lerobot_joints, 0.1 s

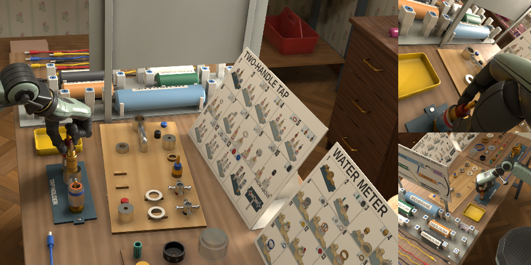R joints -20 -11 119 17 -72 -26, 440 212 94, 4 4 -100, 70 72 5, 9, tips 17 35 149, 24 73 150, 8 54 84, -13 50 74. Torso joints 757. Base. Camera 620 -978 929, 10 83 -55, 99 -6 9
{"j1.pos": -19.9, "j2.pos": -10.6, "j3.pos": 119.1, "j4.pos": 17.2, "j5.pos": -72.2, "j6.pos": -25.8, "grip.pos": 8, "thumb_x.pos": 17.2, "thumb_y.pos": 35.4, "thumb_z.pos": 148.6, "index_x.pos": 23.6, "index_y.pos": 73.4, "index_z.pos": 149.8, "middle_x.pos": 8.5, "middle_y.pos": 53.8, "middle_z.pos": 84.2, "ring_x.pos": -13.4, "ring_y.pos": 50.3, "ring_z.pos": 74.0, "t1.pos": 756.8, "forward.pos": 0.0, "left.pos": 0.0, "turn_left.pos": 0.0}

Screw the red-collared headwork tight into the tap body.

{"j1.pos": -20.0, "j2.pos": -10.7, "j3.pos": 119.2, "j4.pos": 17.2, "j5.pos": -72.1, "j6.pos": -25.6, "grip.pos": 0, "thumb_x.pos": 21.9, "thumb_y.pos": 43.2, "thumb_z.pos": 145.8, "index_x.pos": 22.1, "index_y.pos": 67.4, "index_z.pos": 147.3, "middle_x.pos": 8.5, "middle_y.pos": 53.8, "middle_z.pos": 83.5, "ring_x.pos": -13.4, "ring_y.pos": 50.3, "ring_z.pos": 73.4, "t1.pos": 756.9, "forward.pos": -0.2, "left.pos": 0.0, "turn_left.pos": 0.0}
